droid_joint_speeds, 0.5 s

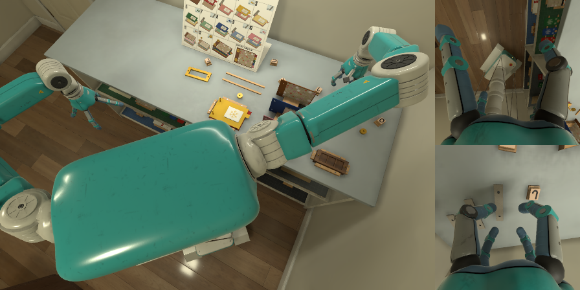R joints 40 107 -78 71 124 -62 -21, 266 -744 93, -1 2 -100, 98 -22 -1, 53, tips 0 -33 123, 33 0 123, 0 33 124, -33 0 123. L joints 78 59 -69 111 -89 88 62, 431 216 158, 0 0 -100, 100 -10 0, 124, tips 0 69 123, 93 0 111, 0 -69 123, -95 0 110. Torso joints 437. Base. Camera -101 -141 845, 35 -5 -94, -30 -95 -6

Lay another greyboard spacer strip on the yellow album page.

[0.05, -0.22, -0.28, -0.27, 0.17, 0.15, -0.20, 0.58, 0.000, 0.000, 0.000, 0.000, 0.000, 0.000, 0.000, 0.000, 0.000, 0.000, 0.000, 0.000, 0.00, -0.01, 0.00, 0.00, 0.00, 0.00, 0.01, 0.02, 0.000, 0.000, 0.000, 0.000, 0.000, 0.000, 0.000, 0.000, 0.000, 0.000, 0.000, 0.000, 0.002, 0.000, 0.000, 0.000]
